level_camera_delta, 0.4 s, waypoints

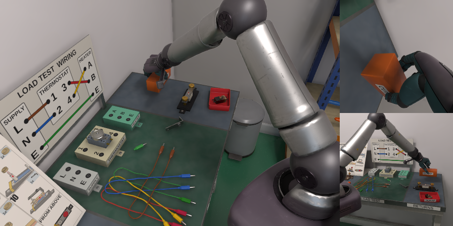R -74 603 901, 21 82 54, -93 0 36, 48, tips 15 13 125, 22 77 125, 5 77 125, -10 42 57, -22 42 51. Camera 696, -3 67 74, 100 4 0

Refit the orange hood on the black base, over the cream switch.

R595496459499499499485t504552479i498471491m500473489r500500500l501499501
